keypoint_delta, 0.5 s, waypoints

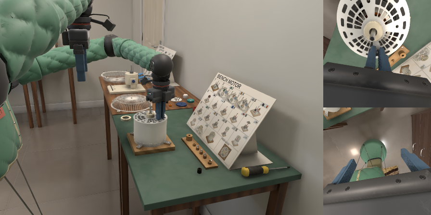R -224 171 733, 0 100 0, 22 0 -98, 110. L 5 401 967, 0 100 0, 75 0 66, 8. Camera 540, 1 35 94, 100 -3 0

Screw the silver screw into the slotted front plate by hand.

R500500500500500500500500500 L500500499505500517494500485
